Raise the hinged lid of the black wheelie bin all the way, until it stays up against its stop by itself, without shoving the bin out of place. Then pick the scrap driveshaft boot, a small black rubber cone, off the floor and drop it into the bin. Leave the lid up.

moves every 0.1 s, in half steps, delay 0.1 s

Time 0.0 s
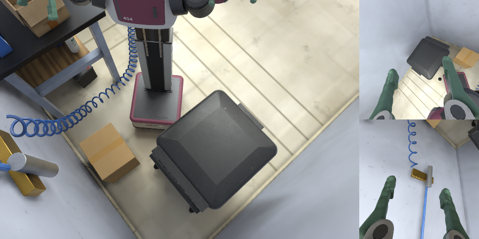C571 R397648389471573438588496453100e369621461 L540633388510573433401515501100e580627443

hold
R500502500 L500502500
R500510500e500510500 L500510500e500510500
R500520500e502522501 L500520500e499520502
R500528500e502530501 L500530500e498530504
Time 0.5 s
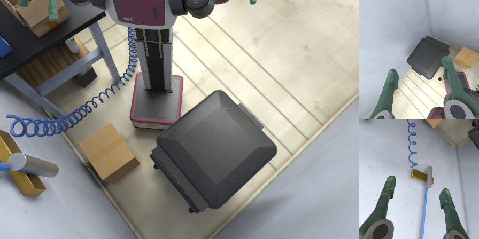C571 R397650389471573438588496453100e368621461 L540635388510573433401515501100e580628443

R500536500e500538500 L500538500e500538500
R500546500e496542498 L500546500e503544495
R500554500e492544494 L500552500e509548487
R500548500e496542495 L501546498e506544489
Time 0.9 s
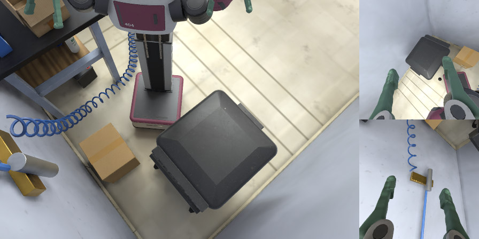C571 R397659389471573438588496453100e368629461 L540644388510573433401515501100e580636442

R500540500e500540500 L501540498e501540498
R500538500e502540501 L500540500e499540502
R500540500e500540500 L499542502e499542502
R500538500e502540501 L499538502e498540504
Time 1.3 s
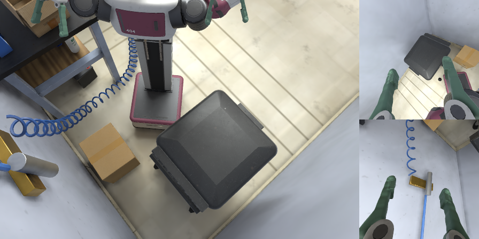C571 R397669389471573438588496454100e368639460 L540654388510573432401515501100e581646441

R500540500e500540500 L500540500e500540500
R500540500e500540500 L500540500e500540500
R500540500e498542499 L500540500e501540498
R500538500e500540500 L500538500e500540500
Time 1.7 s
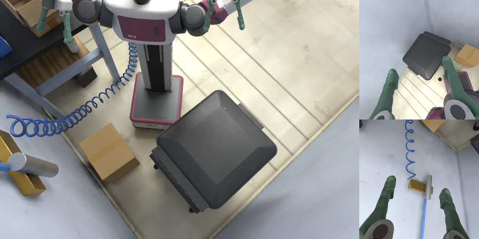C571 R397678389471573438588496454100e368648460 L540662388510573433401515501100e581655441

R500538500e502538501 L500538500e499538502
R500540500e500540500 L500540500e500540500
R500538500e500540500 L500538500e499540502
R500538500e500540500 L500538500e499540502
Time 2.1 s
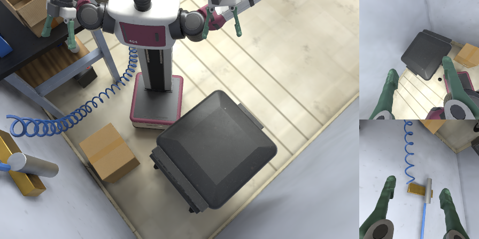C571 R397686389471573438588496454100e368656460 L540671388510573433401515501100e581663441

R500538500e500540500 L500538500e499540502
R500542500e500540500 L500540500e501542498
R500540500e500540500 L500540500e500540500
R500540500e500540500 L500540500e500540500
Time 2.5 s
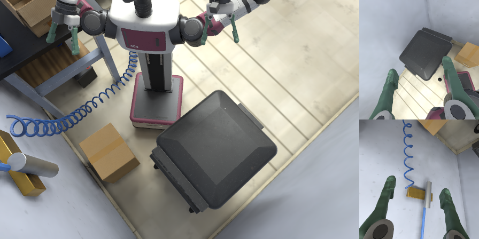C571 R397695389471573438588496453100e368665460 L540680388510573433401515501100e581672441

R500538500e500540500 L500540500e500540500
R500538500e502540501 L500538500e499540502
R500534500e504540502 L500534500e496538507
R500528500e506538506 L500528500e491534513
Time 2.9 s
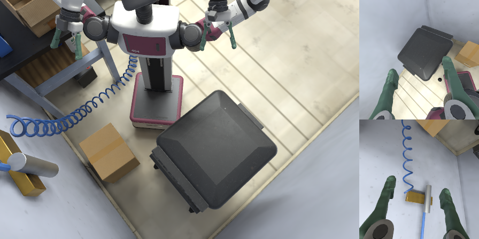C571 R397704389471573438588496454100e368674461 L540689388510573433401515501100e581681441

R500520500e504526505 L500520500e493524510
R500510500e502512501 Le498512504
hold
hold
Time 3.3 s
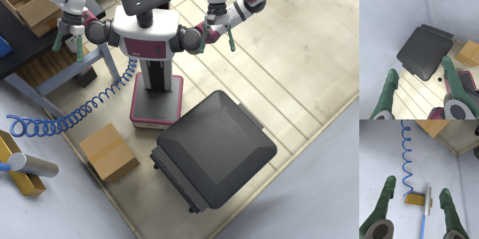C571 R397707389471573438588496454100e369680461 L540692388510573433401515501100e580686443

L500502500
hold
hold
R500502496499500497500 L501504494502500501500
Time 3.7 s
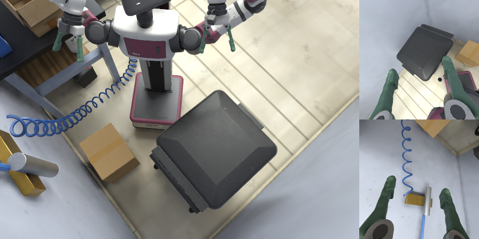C571 R397707389471573438588496454100e369679461 L541692388510573433401515501100e580686443

R501506489501498494500 L503508486506500501500
R505512478502496488500 L508514472513498505500
R506518467501494480500 L513522459520496509500
R511524458502494476500 L518532446527496510500
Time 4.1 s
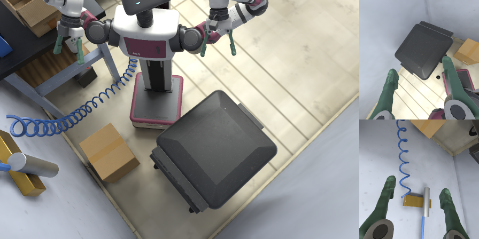C571 R397709386477575438589490455100e366680457 L542694384509578438401512501100e581685439

R515528451502492471500 L522540437530494512500
R520530450504492468500 L529548436531492514500
R522530450504494468500 L534552436530492516500
R525532452504494468500 L541556436528490520500
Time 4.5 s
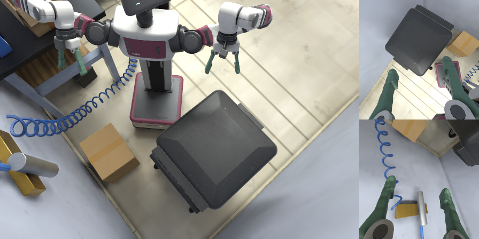C571 R401715376499579439587471460100e355688441 L547704370502591458400502498100e584687425

R530534457504494468500e467566421 L547560437525488520500
R532534458504494468500e477566429 L551562439523488521500
R532534458504496468500e485556451 L553564442521488520500e511540472
R531534462504496468500e489560453 L556568450517488523500e509532482
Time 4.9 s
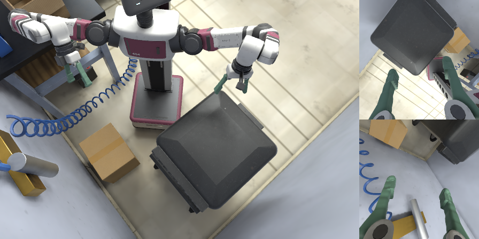C571 R407723365521579442579451462100e348701425 L557717356489597477402486489100e588697412

R532534465504498468500e492574448 L562568460516486525500e509538487
R536534467506498467500 L564572469515486526500e509540491
R536534467506500467500 L564574473513488527500e511552488
R538534468505500469500 L561578483509488530500e510554494
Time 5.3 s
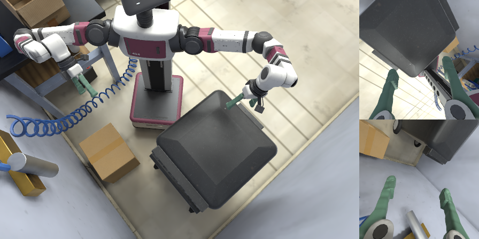C571 R415730358542573446565434461100e346717414 L571733348471595488408469476100e591705409

R540532472505502469500 L558582493506486531500
R540530476508502468500 L556582505505486530500
R540530476510502469500 L555582516503486529500
R542528477510504469500 L552580526501484528500
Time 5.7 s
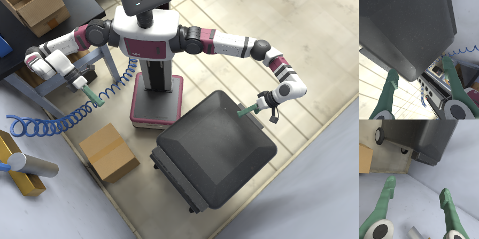C571 R423738351558564449547423457100e350735405 L583751348450586489421449466100e593718408

R545528479512506470500 L548580533498480524500
R549526481512506470500 L548578542495478522500
R550524483513504471500 L547576548493476521500
R551520484513504471500 L544574553492474519500
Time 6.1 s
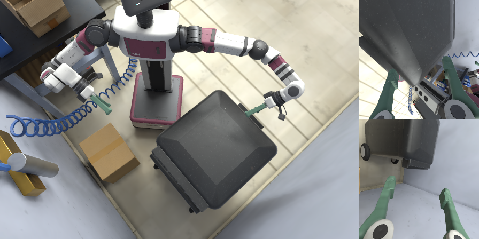C571 R434744346570553452526419448100e359754398 L594768356437574478438435456100e594727415

R553520485515506472500 L541574556490474515500
R555518486517506473500 L537572558489472512500
R555516486517506473500 L533570561488470510500
R557514487517506473500 L529570561486468509500
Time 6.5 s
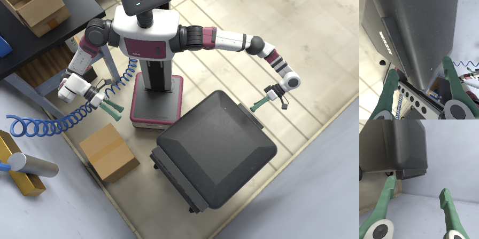C571 R446748343579542455506422438100e374769394 L603785368435564459457425451100e594736427

R558514490517504473500 L521572559485468508500
R559512491519504474500 L509574555485468508500
R559510491519506474500 L499576549485470508500
R559508491521506473500 L486580543483470507500
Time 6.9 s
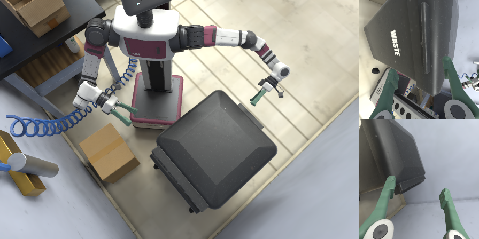C571 R459751340585531457489432428100e392781394 L607801381444554437474416452100e590745441

R559506491520506475500 L476582537483470507500
R553504494518506478500 L469576529486472506500
R548502496516504479500 L468566522488478505500
R534502496513502484500 L472550514491484504500
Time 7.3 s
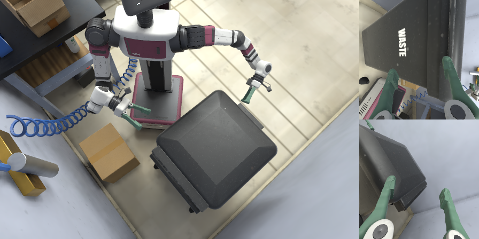C571 R472752339588521457474447420100e411787396 L601818389457542420488410458100e580759452

R522502498507502490500 L480532508494488503500
R510500498505502496500 L487516502
hold
R500500500
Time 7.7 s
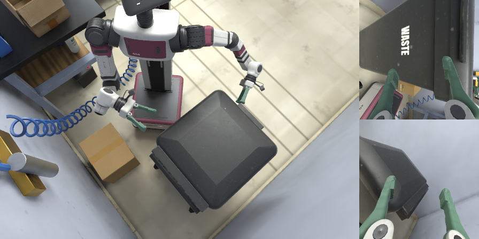C571 R476752338588518457469453417100e419789399 L597824390462538416493408461100e574766455

hold
hold
L500500496
L501498489
L501498478
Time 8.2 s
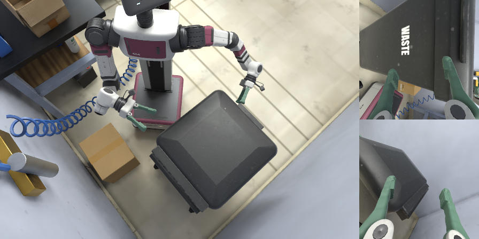C571 R476752338588518457469453417100e420789399 L598824390462539416493408461100e574766455

R500500500 L502498467
L502498458
R502500501 L503496452
L504496454
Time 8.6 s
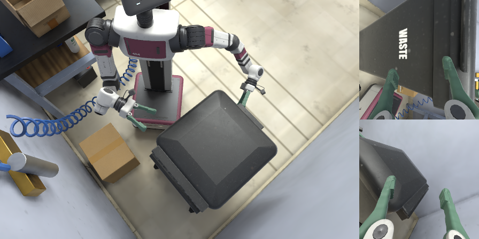C571 R476752338588518457469453417100e420789399 L598824383462539416493408461100e575766451

L503496461
R501500498 L501484473496504503500
L500468484493508505500
R502500501 L498448487488514505500
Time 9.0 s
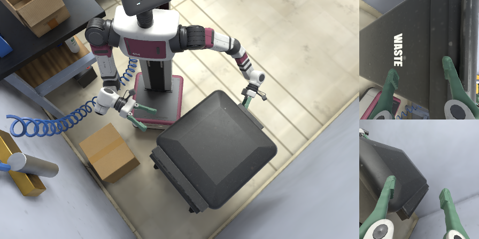C571 R477753338588518457469453417100e420789399 L598822375461537416493408462100e577767446

L495428488485520508500
R502498501 L491410486481526510500
L489400487480528512500
R500500500 L485396485478528511500
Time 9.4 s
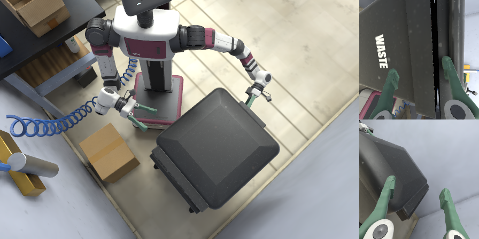C571 R477753338588518457469453417100e421789399 L598808372447526419494404473099e581763443

L483396484479528509500
L480400482481528510500
L478402482482528508500
L476404481481526506500
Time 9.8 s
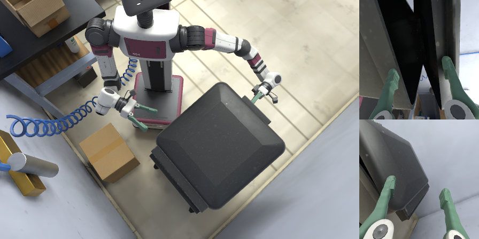C571 R477753338588518457469453417100e421789399 L595788368432513428496401486099e586756437

R502498501 L473404479482526504500
L470406475484524505500
L468408474485524503500
R497500501 L465410472486522501500
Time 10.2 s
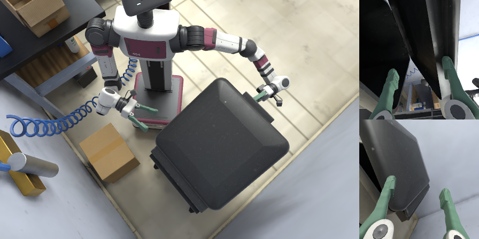C571 R478752338588518457469453417100e422789399 L589765363417501444499400501099e590748432

R499500502 L461410470486520501500
R499500502 L461412468487520500500
L459414467488518498500
L456418463488516496500
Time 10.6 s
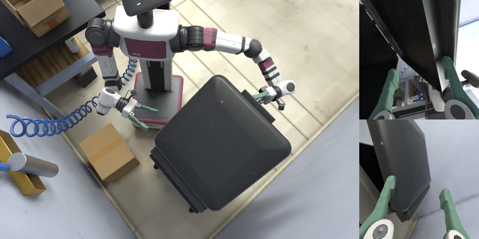C571 R478753338588518457469453417100e422789399 L582746356409496459500401511099e593740425

R499500502 L454420462489516494500
L452422458489514494500
R500500500 L451424456492510494500
L449428455493508492500
